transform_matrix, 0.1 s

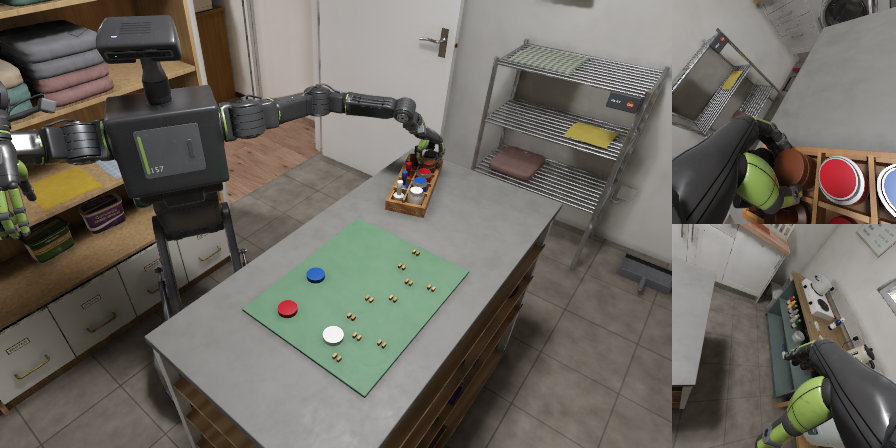R 410 -270 381, 0 0 -100, 100 0 0, 96, tips 15 -12 123, 21 106 124, 4 106 125, -13 107 122, -28 104 102. L 53 836 81, 0 0 -100, -7 -100 0, 43, tips 15 -16 124, 24 -75 125, 6 -75 125, -10 -40 62, -21 -40 56. Base. Camera 1272 53 908, -74 26 -62, 34 94 0
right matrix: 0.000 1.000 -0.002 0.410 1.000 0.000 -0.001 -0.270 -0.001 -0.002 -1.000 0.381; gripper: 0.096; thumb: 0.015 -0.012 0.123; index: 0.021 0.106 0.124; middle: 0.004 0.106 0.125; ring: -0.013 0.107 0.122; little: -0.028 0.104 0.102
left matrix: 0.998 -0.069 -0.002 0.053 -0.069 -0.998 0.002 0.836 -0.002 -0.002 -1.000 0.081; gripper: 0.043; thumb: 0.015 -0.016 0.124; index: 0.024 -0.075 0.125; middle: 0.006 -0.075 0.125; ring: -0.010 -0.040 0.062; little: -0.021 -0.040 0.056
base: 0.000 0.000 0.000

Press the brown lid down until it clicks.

right matrix: 0.000 1.000 -0.002 0.410 1.000 0.000 0.000 -0.270 0.000 -0.002 -1.000 0.381
left matrix: 0.998 -0.069 -0.002 0.053 -0.069 -0.998 0.002 0.834 -0.002 -0.002 -1.000 0.081; gripper: 0.029; thumb: 0.016 -0.036 0.120; index: 0.023 -0.065 0.123; middle: 0.006 -0.064 0.122; ring: -0.010 -0.040 0.059; little: -0.021 -0.040 0.055
